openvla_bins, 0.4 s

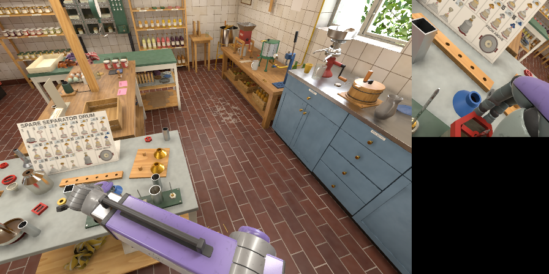R -434 272 777, -1 75 66, -28 -63 72, 49, tips 14 14 122, 24 78 123, 6 78 123, -8 29 64, -17 31 56. Base. Camera 833, 0 -74 -67

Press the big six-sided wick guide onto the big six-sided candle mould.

128 128 128 128 127 129 173 126 97 134 129 148 130 128 149 132 128 128 132 127 128 129 128 128 128
